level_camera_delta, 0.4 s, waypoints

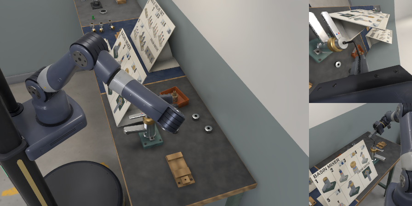R 28 779 810, -10 51 86, -7 -86 50, 4. Base. Camera 1870, 0 69 72, 100 1 0

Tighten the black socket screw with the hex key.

R499507504500500500496 B500500500
